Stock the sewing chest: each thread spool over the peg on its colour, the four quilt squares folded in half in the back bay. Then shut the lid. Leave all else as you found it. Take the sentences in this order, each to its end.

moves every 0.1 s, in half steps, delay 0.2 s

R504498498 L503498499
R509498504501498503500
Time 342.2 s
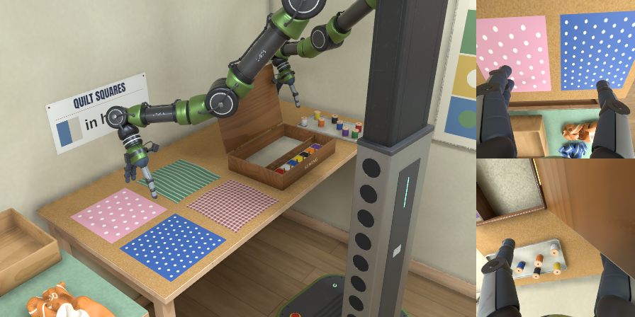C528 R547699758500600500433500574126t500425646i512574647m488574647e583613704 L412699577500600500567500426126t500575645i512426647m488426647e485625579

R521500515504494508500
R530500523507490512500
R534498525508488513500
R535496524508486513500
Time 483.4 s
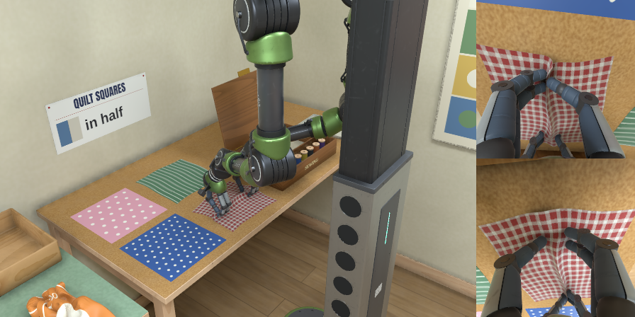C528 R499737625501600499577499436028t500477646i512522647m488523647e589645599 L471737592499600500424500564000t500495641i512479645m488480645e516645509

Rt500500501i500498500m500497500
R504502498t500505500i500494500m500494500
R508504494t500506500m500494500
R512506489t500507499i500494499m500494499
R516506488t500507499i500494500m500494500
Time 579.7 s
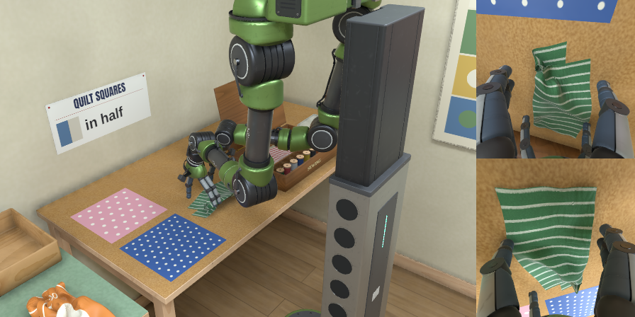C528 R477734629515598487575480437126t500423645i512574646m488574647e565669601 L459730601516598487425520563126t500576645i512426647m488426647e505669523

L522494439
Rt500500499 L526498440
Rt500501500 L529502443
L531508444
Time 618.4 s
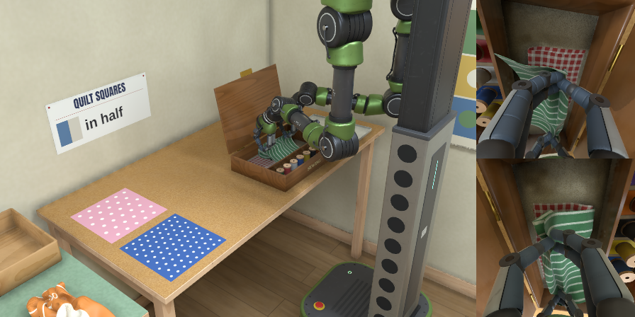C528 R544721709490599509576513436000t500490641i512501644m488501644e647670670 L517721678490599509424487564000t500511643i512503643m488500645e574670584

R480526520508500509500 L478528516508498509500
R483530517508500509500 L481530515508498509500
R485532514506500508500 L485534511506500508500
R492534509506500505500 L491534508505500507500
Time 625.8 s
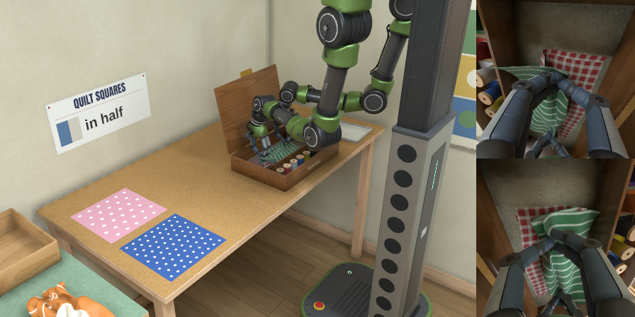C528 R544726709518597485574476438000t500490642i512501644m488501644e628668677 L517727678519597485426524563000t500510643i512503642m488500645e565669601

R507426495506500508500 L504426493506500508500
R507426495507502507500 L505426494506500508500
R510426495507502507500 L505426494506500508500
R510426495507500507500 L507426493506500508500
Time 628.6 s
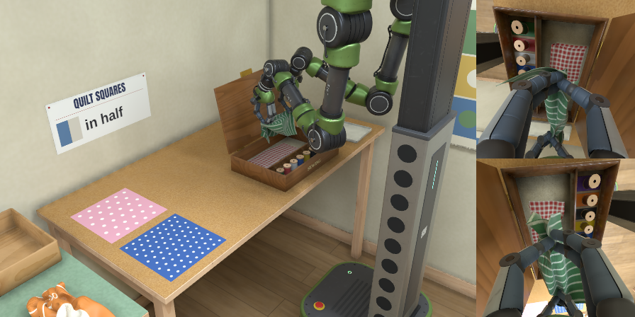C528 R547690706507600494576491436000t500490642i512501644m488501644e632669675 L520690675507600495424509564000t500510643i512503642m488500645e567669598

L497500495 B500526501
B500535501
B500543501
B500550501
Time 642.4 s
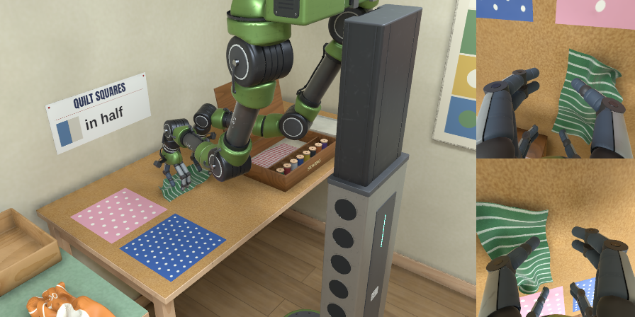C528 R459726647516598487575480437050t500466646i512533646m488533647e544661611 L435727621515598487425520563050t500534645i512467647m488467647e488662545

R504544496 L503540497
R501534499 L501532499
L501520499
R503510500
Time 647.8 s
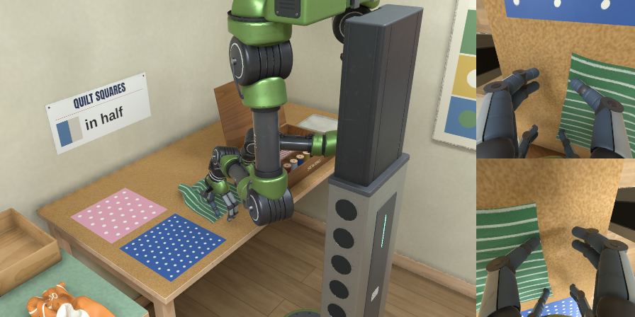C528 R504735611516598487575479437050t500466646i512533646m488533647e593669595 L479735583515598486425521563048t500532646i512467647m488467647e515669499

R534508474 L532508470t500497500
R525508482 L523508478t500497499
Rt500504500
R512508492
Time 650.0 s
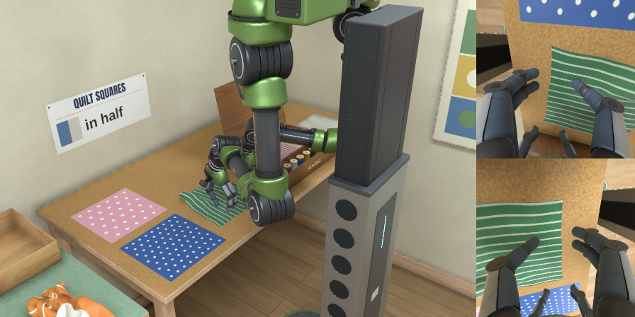C528 R501724614514598489575482437050t500466645i512533646m488533647e592669595 L477724586513598489425518564049t500534646i512467647m488467647e514669501

R435490563503500506500 L436490558504500504500
R438492560503500506500 L438494557504500504500
R442496558504500504500 L442496552506500505500
R445498555506500505500 L443498551505500507500
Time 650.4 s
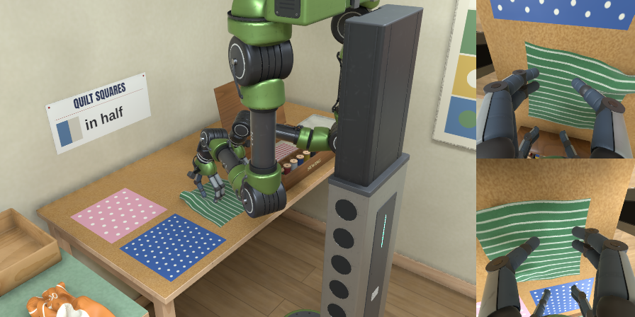C528 R490722624511599490576485436050t500466645i512533646m488533647e581670597 L466722596511599490424515564050t500534646i512467647m488467647e510670512

R445500555506500505500 L443500551505500507500
R446500554506500505500 L443502551
R445502555505500507500 L443502551504500504500
R445504552 L444504550506500505500
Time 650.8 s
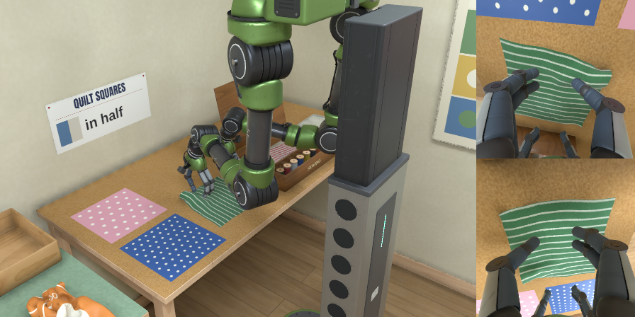C528 R481722634509599492576488436050t500466645i512533646m488533647e571670600 L456722604509599492424511564050t500534646i512467647m488467647e505670521

R454504545503500506500 L453504543
R465504536504500504500 L463504532
R480502519 L478502518503500503500
hold
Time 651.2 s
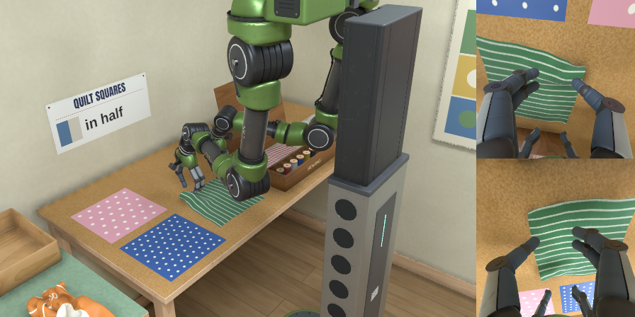C528 R472723642506600494576491436050t500466645i512533646m488533647e563668604 L447723613506600495424508564050t500534646i512467647m488467647e500668529

L499498501
R500498500
hold
hold
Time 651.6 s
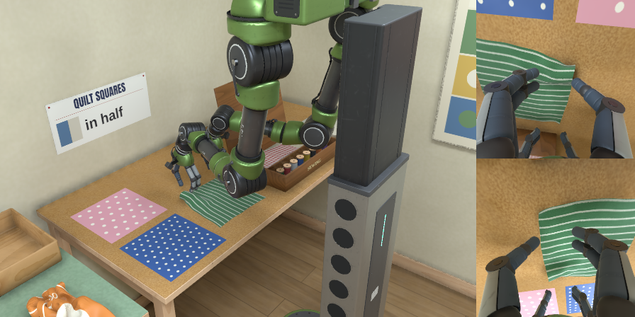C528 R469723645505600496576493436050t500466645i512533646m488533647e560668605 L444723615506600496424507564050t500534646i512467647m488467647e498667531

hold
L500500500
R501500499
L500500500
hold
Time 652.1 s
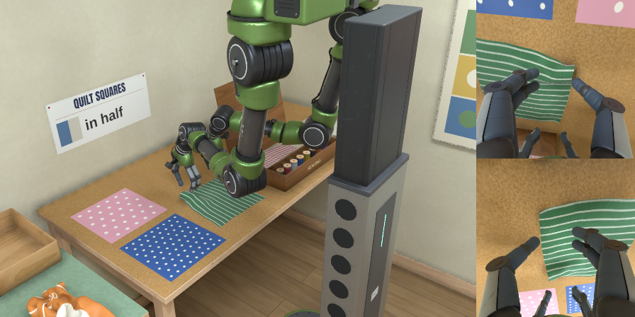C528 R469723645505600496576493436050t500466645i512533646m488533647e560668605 L444723615505600496424507564050t500534646i512467647m488467647e498667531

hold
R503504500t500505500i500495500m500495500 L501504501t500495500i500505500m500505500
R506510503501500501500 L503510503500500503500
R509516505503500503500t500505500i500495500m500495500 L504518504503500506500t500494500i500505500m500505500
R512522505503500506500t500505500i500495500m500495500 L503522506505500507500t500494500i500506500m500505500
R512526505505500507500t500505500i500495500m500495500 L503528503505500507500t500495500i500506500m500505500
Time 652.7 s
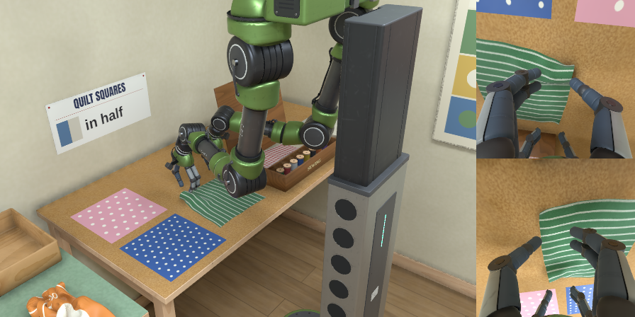C528 R469724646505600496576494436042t500470645i512529647m488529647e560668605 L444724616505600496424506564042t500530646i512470647m488471647e498667532

R512530505505500507500t500503500i500498500m500498500 L503530503506500505500t500496499i500504499m500503499
R507530504t500512497i500491498m500490498 L501530501504500504500t500487495i500510497m500510497
R504530501504500504500t500505499i500496499m500496499 L501530501t500499500i500501500m500502500
R503530500t500512496i500490497m500490497 L501530499
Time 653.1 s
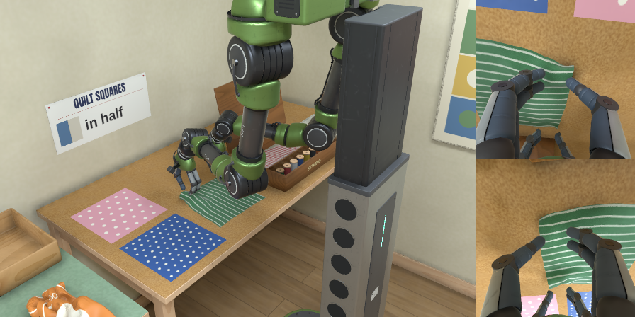C528 R471729647502600498576498436032t500475645i512525646m488525647e563668604 L444729617501600499424502565031t500524645i512476646m488476646e499668531

R501532499t500495502i500503501m500503501 L501530499501500501500t500506502
R501532499 L501530499
R501530499 L501530499
R501526499 L501526499m500499500
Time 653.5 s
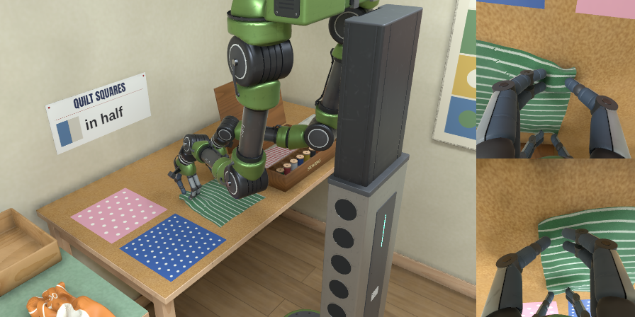C528 R471734647501600500576499436021t500482644i512519645m488519645e564668603 L444734617501600499424501565029t500524645i512477647m488478646e499668531

R501520499 L501520499
R501512499t500499500 L501512499
hold
Rt500498500
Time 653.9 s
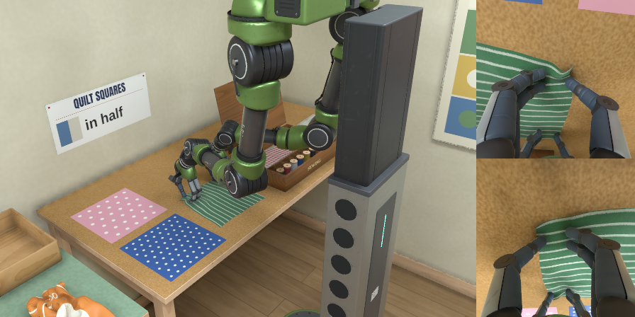C528 R471737647500600500576500436029t500477645i512523646m488523646e563668604 L444737617500600500424500565030t500524645i512477646m488477646e499667531

Ri500500501
Rm500501501 Lt500500501m500499501
L501510499
Rt500504501i500496501m500496501 L503510497t500496501i500504501m500504501
R506510497 L505510494t500495500
R508510494t500505500i500496500m500495500 L507512493t500494500i500505500m500505500
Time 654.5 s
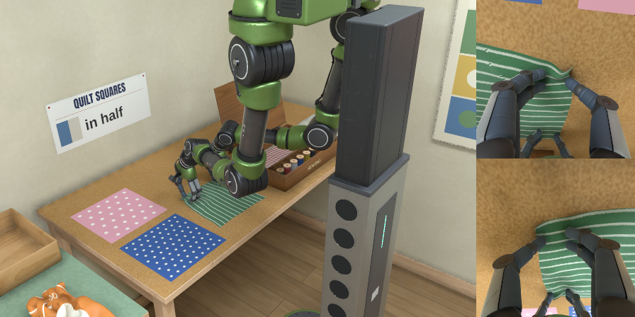C528 R471737647500600500576500436029t500476645i512523646m488522646e563668604 L444737617500600500424500565029t500524645i512477646m488477646e499667532

R510512492t500507500i500494500m500494500 L510512492t500499500i500506500m500506500
R511512491t500507499m500494499 L510512492i500506500m500506500
R511512491t500507499i500494500m500494500 L511512491m500506500
R512512489t500508499i500499500m500494500 L511512491t500499499i500506499m500506499
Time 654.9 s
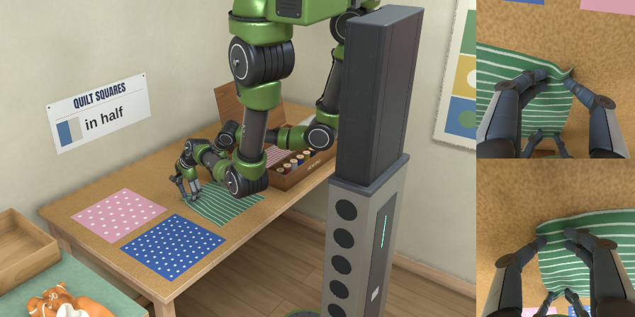C528 R471737647500600500576500436025t500478647i512521647m488520647e564668603 L444737616500600500424500565025t500522646i512480647m488480647e499668531

R511512491m500495500 L511512491i500506499m500506499
R511512491t500508499i500501500m500494500 L511512491i500506500m500506500
R512512489m500494500 L511512491t500498499
R514512488t500509499m500494500 Li500505500m500505500
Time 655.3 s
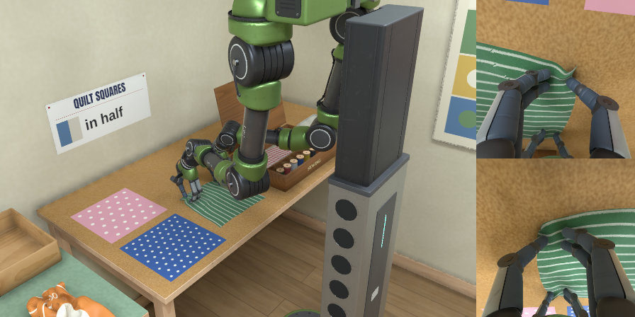C528 R472737646499600501577501436019t500480647i512518647m488514647e565669603 L445737616500600500424500565024t500526646i512485646m488485647e500668530

Rm500494500 Lt500499500i500505500m500505500
Rt500509499m500494500 L504510496i500504500m500505500
Rt500510498m500493499 Lt500499500i500499500m500499500
Rt500511498m500494499 Lt500487496i500508496m500508496
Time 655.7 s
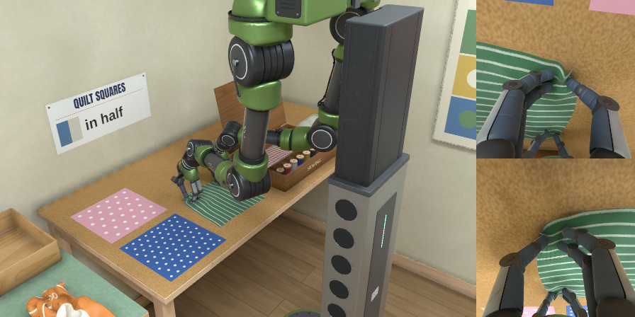C528 R472737645499600501576502436014t500482648i512519647m488506647e566669602 L446737615500600500424500565019t500526646i512489646m488490647e501668529

Lt500476490i500517492m500517492
R511514494t500510498 Lt500469485i500523489m500523488
Rt500510498 Lt500477488m500517491
Rt500510498 Lt500483492i500515493m500514494
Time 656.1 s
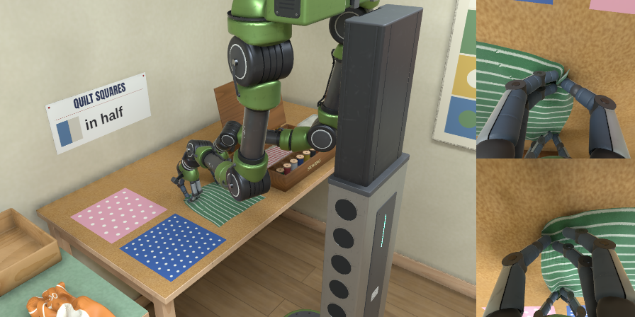C528 R472737646498600501576502436008t500485647i512519647m488501646e566669602 L446738615500600500424500565000t500512641i512498642m488498642e501668529

Rt500510498
Rt500510498
Rt500510498 Lt500482491i500516492m500512493
Rt500511498
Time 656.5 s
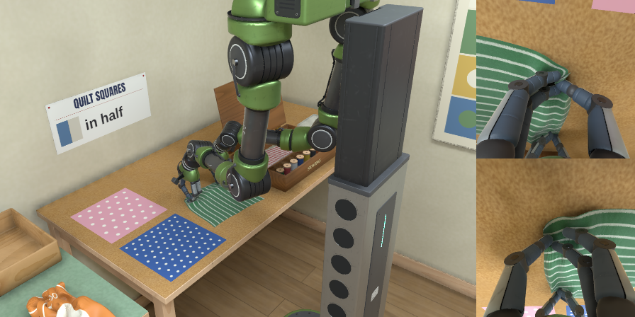C528 R472737645498600501577502436005t500487648i512519647m488500646e566669602 L447738615500600500424500565000t500509640i512499643m488503641e501668529

R512512492t500509496i500497499m500498499 L501502499i500517491m500513493
R512508492t500521489i500487496m500489494 L501496499
R511500494499500499500t500530482i500479492m500480489 L501488499501500501500
R508486497t500531479i500478490m500477486 L501478499503500503500
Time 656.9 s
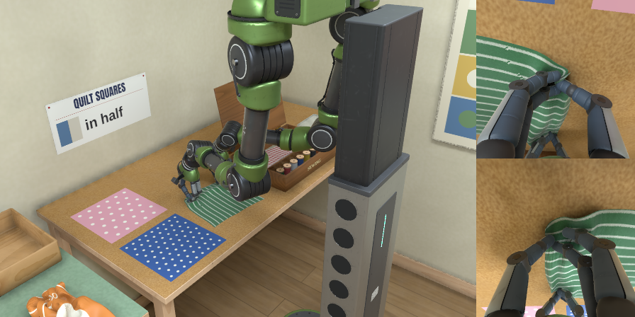C528 R473737645499600501577501436000t500491647i512517646m488500646e566669602 L447738615500600500424500565000t500509640i512499643m488504642e501668529

R507474498503500503500t500526482i500486493 L503470497503500506500t500481490m500513492
R504466498504500504500t500521485 L503466497505500507500i500518490
R503464497506500505500 L503464497505500507500
R504464496505500507500m500482489 L503464494506500505500
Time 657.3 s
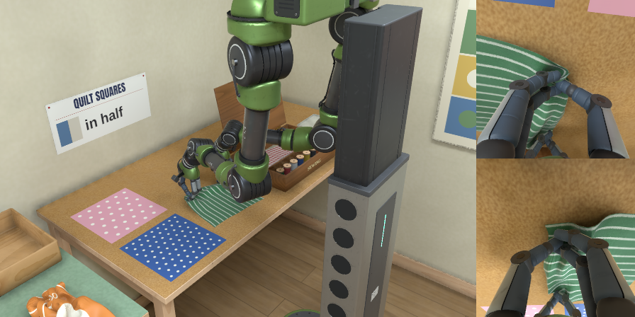C528 R474735645499600501577502436000t500503641i512506642m488496644e568669602 L447735615499600501424498565000t500509640i512499643m488505642e502669527

R507464495505500507500m500486490 L502466491506500505500i500518490
R508466494505500507500 L504466487505500507500
R510468495506500505500 L504468487505500507500
R510474495506500505500t500516490i500491496m500489493 L504472487505500507500
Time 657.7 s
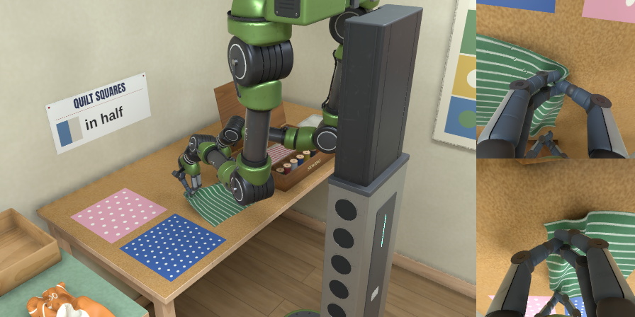C528 R474729644495600504576506436000t500503641i512506642m488495643e571670600 L447729614495600504424494565000t500509641i512499644m488505642e503669524

R507480495t500510494i500496499m500494496 L504480490
R504486496t500504497i500500501m500498499
R503494497t500498500i500505502m500503501
Rt500494502i500508503m500506503
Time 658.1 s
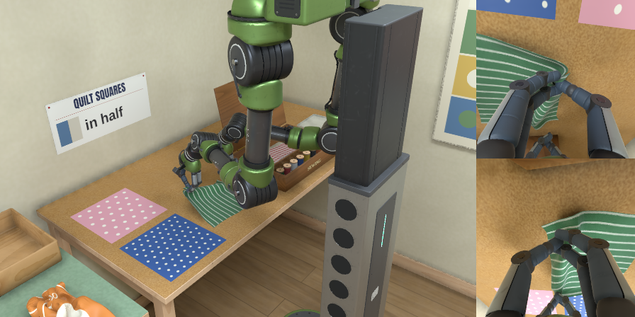C528 R475725644492599507576510436000t500503641i512508643m488497643e574670599 L447725612492599507424490564000t500509641i512499644m488505642e505670521

Rt500494502
hold
Rm500506502
R501500496t500491502i500502500m500511503
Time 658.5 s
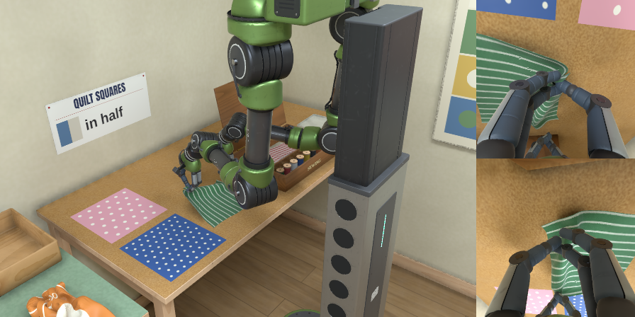C528 R475725644492599507576510436000t500500642i512515646m488498644e574670599 L447725612492599506424490564000t500509641i512499644m488505642e505670521

R500500494499500499500t500480503i500506500m500521504
R498504490497500497500t500472503i500509500m500527504 L501498499
R495506488496500496500t500472503i500508500m500525504
R496510486496500496500t500486501m500516501
R495510488495500493500m500508499
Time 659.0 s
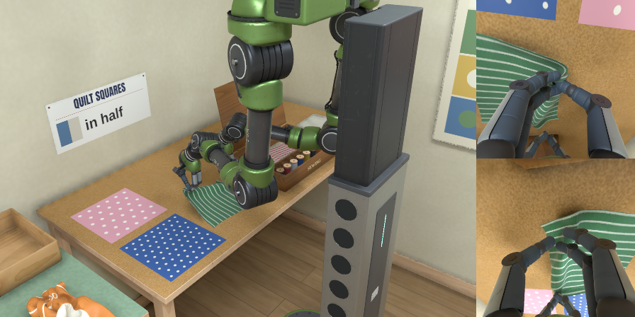C528 R475725643493600506576509436015t500485644i512520646m488513647e574670599 L447725612492599506424490564000t500509641i512499644m488505642e505670521

R497512489t500500501m500503499
R498514490496500496500t500501500
R500520492496500496500
R501522493496500496500t500501500m500499500
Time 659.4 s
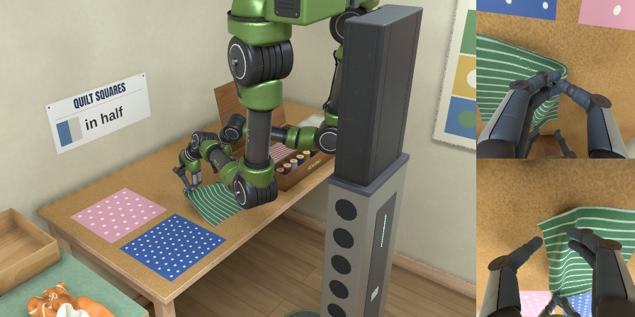C528 R474727641496600504576506436038t500471645i512525646m488527647e572670600 L447725612492599506424490564000t500509641i512499644m488505642e505670521

R500522494496500496500
R500522497
R500520500
R501520499t500501501m500499500
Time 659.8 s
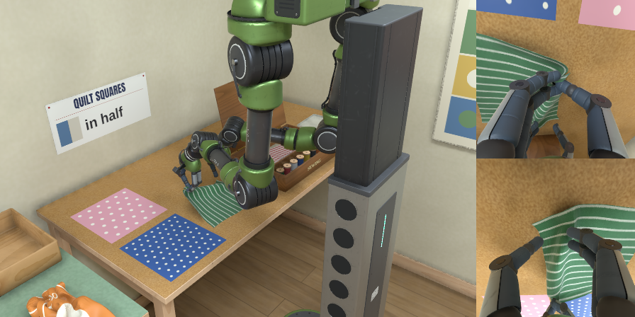C528 R474730640498600501577502436036t500472645i512525646m488526647e571670600 L447725612492599506424490564000t500509641i512499644m488505642e505670521

R501520499
R501520499t500501500
R501522499
R501520499
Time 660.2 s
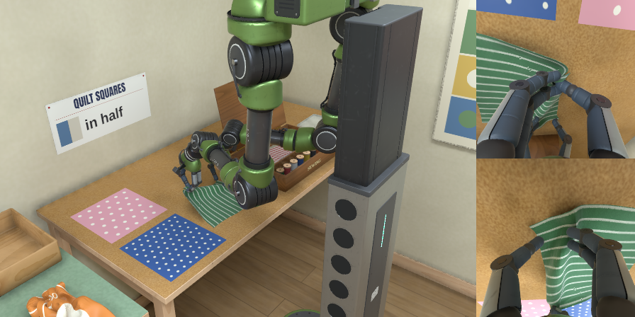C528 R474734640499600500577501436035t500473646i512525646m488525647e570669600 L447725612492599506424490564000t500509641i512499644m488505642e505670521

R501518499
R503516500
Ri500500501
hold
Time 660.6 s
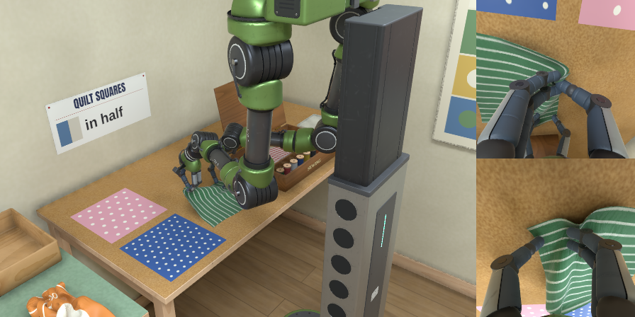C528 R474737640499600500577501436034t500474645i512525646m488525647e569669601 L447725612492599506424490564000t500509641i512499644m488505642e505670521

hold
hold
R506510497t500504500i500496500m500496500
R508510494
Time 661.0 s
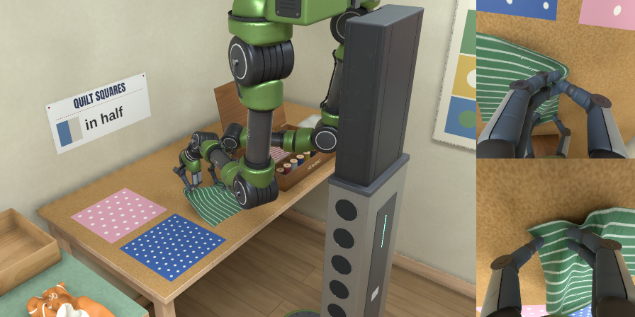C528 R474737640499600500577501436034t500474645i512525646m488525646e569669601 L447725612492599507424489564000t500509641i512499644m488505642e505670521

R510510492t500504500m500495500
R510510492t500504501i500496501
R510510492t500504500m500496501
R510510492t500505500i500497501
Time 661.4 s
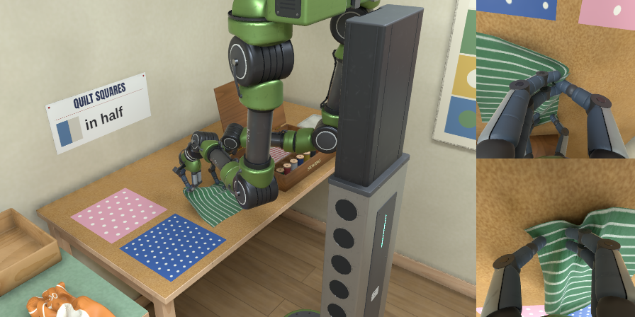C528 R475737640499600500577501436028t500477645i512522646m488522646e569669601 L447725612492599507424490564000t500509641i512499644m488505642e505670521

R511510491t500507499i500496500m500495500
R511510491i500496500m500495500
R511510491t500506500i500496501
R511510491m500496501
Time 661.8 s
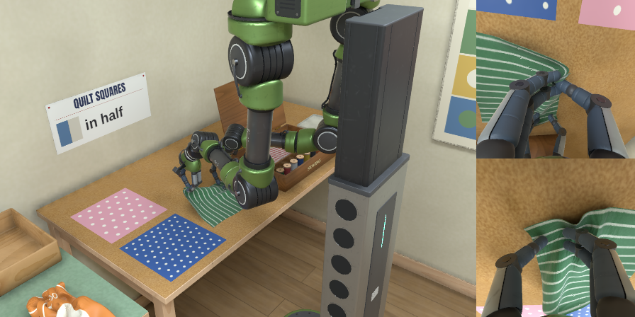C528 R475737639499600501577501436022t500479646i512519646m488519646e571670600 L447725612492599507424490564000t500509641i512499644m488505642e505670521

R511510491t500507499i500496500m500496500
R511512491t500508499i500495500m500495500
Rt500508499i500495500m500494500
R510512492i500495500
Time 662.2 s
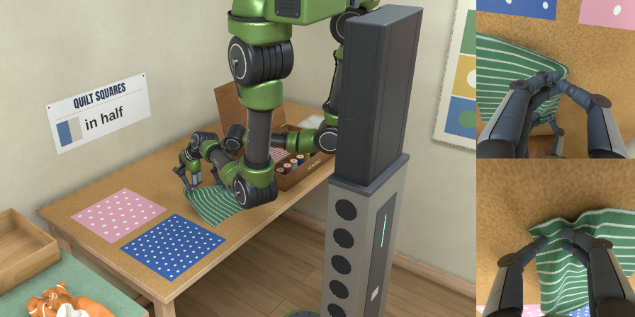C528 R476737638498600501577502436018t500480647i512515647m488515647e572670600 L447725612492599506424490564000t500509641i512499644m488505642e505670521

Rt500509499i500495500m500494500
Rt500510498i500495500m500499499
Ri500495500
Rt500510498i500494500
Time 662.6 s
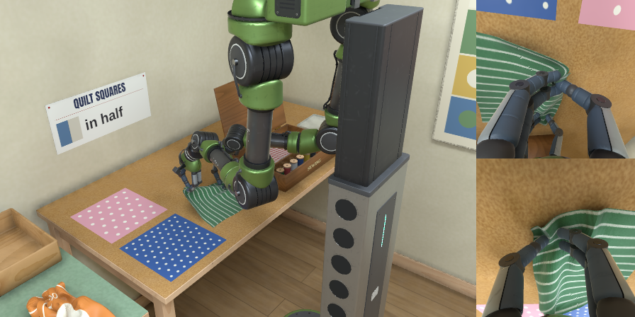C528 R476737638498600501577503436013t500481647i512510647m488512648e573670599 L447725612492599507424490564000t500509641i512499644m488505642e505670521

Ri500494500
Rt500509498i500499499
Rt500508497i500495498m500496499
Rt500520490i500486493m500487495
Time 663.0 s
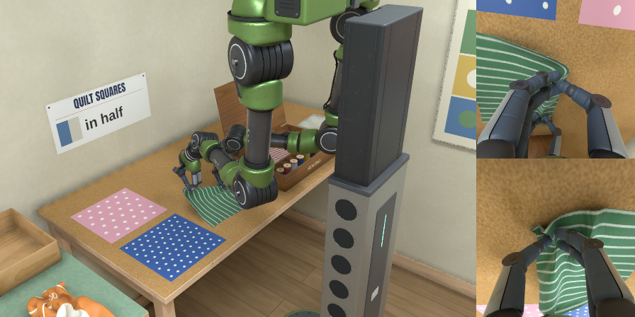C528 R477737638498600501577502436006t500486647i512506647m488511646e573670599 L447725612492599507424490564000t500509641i512499644m488505642e505670521

Rt500529483i500478488m500479490
Rt500529481i500478487m500477489
Rm500480490
Rt500527483
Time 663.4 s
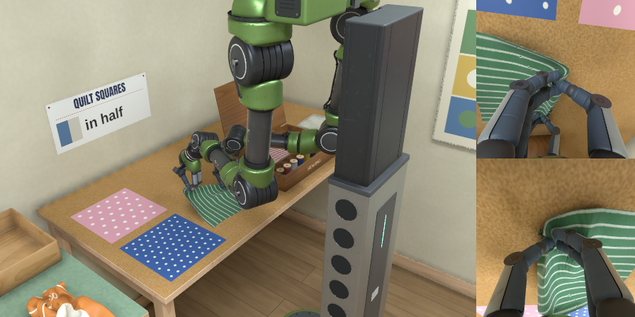C528 R477737637498600501577502436000t500491644i512504645m488507645e573670599 L447725612492599507424490564000t500509641i512499644m488505642e505670521

Ri500478488
hold
R506504500 L501498499
R506498500500500500500 L503496497501500501500
R504488501501500501500 L504490496503500503500
R504474501504500504500 L505484494504500504500
R501462501506500505500t500527483 L507480493503500506500
R501456501506500505500 L508480491503500506500
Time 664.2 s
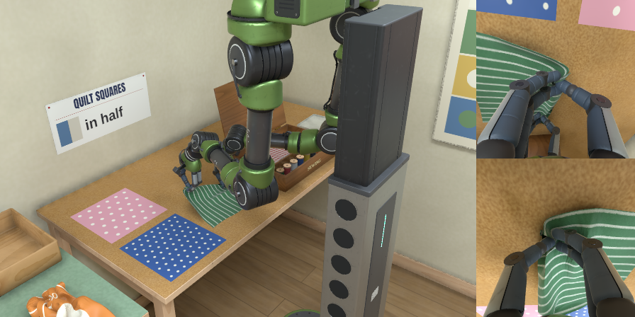C528 R477737638498600501577502436000t500492644i512503645m488507645e573670599 L447724612491599507424489564000t500509641i512499644m488505642e506670520

R503454503506500505500 L508478491503500506500
R503454503507500507500 L508480491504500504500
R503454503506500508500 L508478491
R503454503506500508500 L508480491503500503500
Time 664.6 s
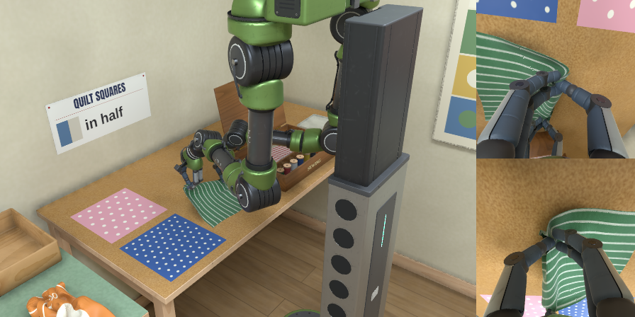C528 R477730638495600504576507436000t500492644i512503645m488507645e575670598 L448721611488599509425485564000t500509641i512499644m488505642e507670517

R506454503506500508500 L508478491503500503500
R507456504506500508500 L508480491504500504500
R507456504508500510500 L508478491
R506454505509500508500 L508478491503500506500
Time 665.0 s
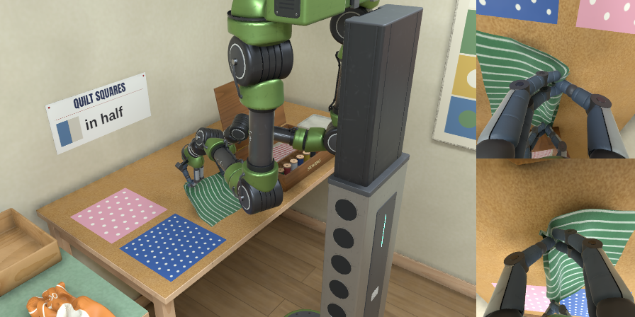C528 R478723639490599508576512436000t500492644i512503645m488506645e578670597 L449718609487599511425483564000t500509641i512499644m488505642e508670515

R509458505509500508500 L508480491
R507464504 L507484493
R506474503503500506500 L505488494501500501500
hold
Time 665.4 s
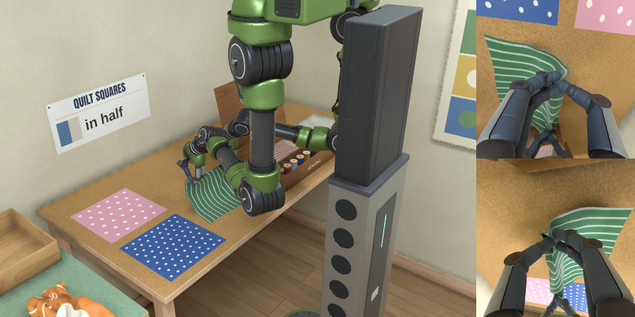C528 R478716640486598512575519437000t500492644i512504645m488506645e582670596 L450714608485598513425480564000t500509641i512499644m488505642e510670513

hold
hold
hold
R504486498 L503488494
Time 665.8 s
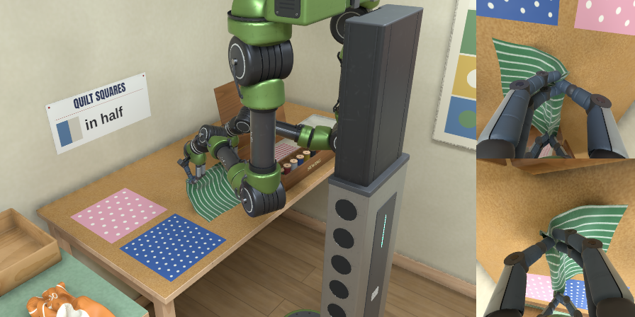C528 R479713640484598513575521437000t500492644i512504645m488506645e583670596 L451713608484598514426479563000t500509641i512499644m488505641e510670512

R508472497501502501500 L505472491500498503500
R512452492504500504500 L508452488502498504500
R515436489 L511434485503500506500
R515424489506500505500 L511424485505500507500
R514418491 L511418485505500507500
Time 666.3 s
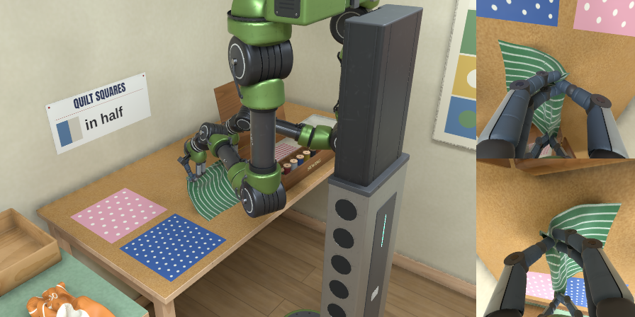C528 R479710640483598514575522437000t500492644i512504645m488506645e584670596 L451710607483598514425478563000t500509640i512499644m488505641e510670511

R511418494506500505500 L508418488505500507500
R510416495506500505500 L505416491
R506416497 L501416493503500506500
R504416498504502504500 L500416494503498506500
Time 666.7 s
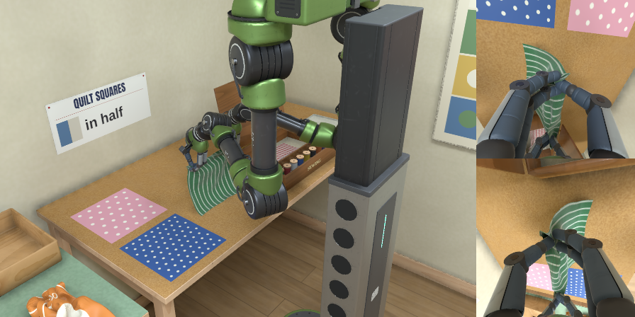C528 R481698638480597516574526438000t500492644i512504645m488506645e585670595 L453698606480597517426474563000t500508640i512499644m488505641e511670509

R503416500504502504500 L500416494505498507500
R501416501506502505500 L500416497
R501416501506500505500 L499416499503500506500
R500418503506500505500 L497418500503500506500
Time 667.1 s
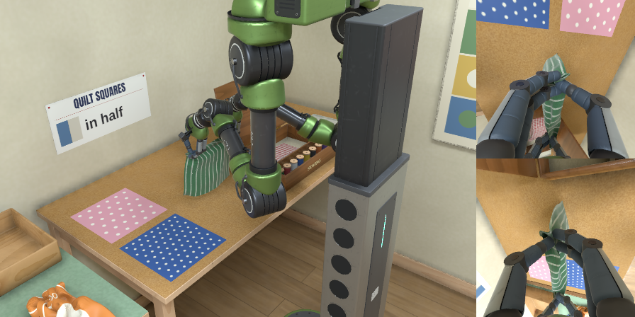C528 R481685638477596518573529438000t500492644i512504645m488506645e583670596 L453684605477596519427470562000t500508640i512499644m488505641e510670511

R499428504 L497428500503500506500
R499442504503500503500 L497442500
R500462503 L497462500
L499480499501498501500
